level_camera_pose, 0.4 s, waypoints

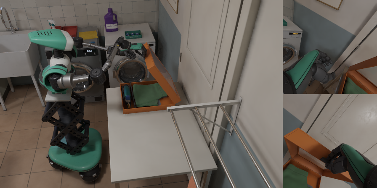R 0 983 1766, 45 89 6, 88 -45 13, 3, tips 15 36 124, 21 55 125, 4 55 126, -12 55 122, -27 51 109. L -89 1183 2073, 78 46 -43, -49 1 -87, 31, tips 15 -24 124, 21 -70 126, 4 -70 126, -12 -70 121, -27 -72 109. Base. Camera 1418, -1 62 79, 100 1 0
R500746691545589506588455513003t500500500i500500500m500500500r500500500l500500500 L478796768578546457451501413031t500500500i500500500m500500500r500500500l500500500 B500500500

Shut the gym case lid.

R500746691545589506588455513000t502517493i499492497m500494497r500498499 L475797773574549454447499415031r500501500l499500500
